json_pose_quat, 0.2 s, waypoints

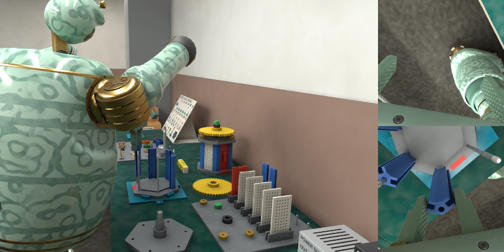R 425 48 174, 0 1 -100, -95 -32 0, 34. L 382 399 323, 0 1 -100, 0 -100 -1, 110. Base. Camera -399 -737 487, 82 54 -20, 55 -83 1
{"right": {"position": [0.425, 0.048, 0.174], "rotation": [0.002, -0.812, 0.583, 0.001], "gripper": 0.034}, "left": {"position": [0.382, 0.399, 0.323], "rotation": [0.004, -1.000, 0.000, 0.002], "gripper": 0.110}, "base": [0.000, 0.000, 0.000]}

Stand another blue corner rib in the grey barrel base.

{"right": {"position": [0.424, 0.048, 0.149], "rotation": [0.002, -0.812, 0.584, 0.002], "gripper": 0.030}}
